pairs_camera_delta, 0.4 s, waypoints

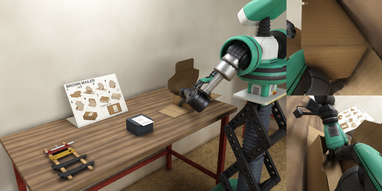R 424 -19 1826, -29 93 22, -89 -18 -41, 96, tips 15 -9 123, 21 106 124, 4 106 125, -13 107 121, -28 103 103. L 266 58 1830, -46 53 72, -69 30 -66, 0, tips 18 -34 125, 25 -46 124, 5 -49 123, -12 -51 120, -27 -49 109. Base. Camera 1559, -3 -94 -34

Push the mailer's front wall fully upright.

R: position x=+15 y=-3 z=+10 rotation rx=-0.1 ry=+0.0 rz=-0.2 thumb thumb_x=-1 thumb_y=-2 thumb_z=+0 index index_x=+0 index_y=+3 index_z=-2 middle middle_x=+0 middle_y=+3 middle_z=-2 ring ring_x=+0 ring_y=+3 ring_z=-1 little little_x=+0 little_y=+3 little_z=-2 | L: position x=-7 y=+20 z=+3 rotation rx=-0.8 ry=-0.6 rz=+1.1 thumb thumb_x=-1 thumb_y=-24 thumb_z=-9 index index_x=-5 index_y=+9 index_z=-5 middle middle_x=+0 middle_y=+1 middle_z=+0 ring ring_x=+0 ring_y=+0 ring_z=+0 little little_x=+0 little_y=+1 little_z=+0 | base forward=+0 left=+0 turn_left=+0.0
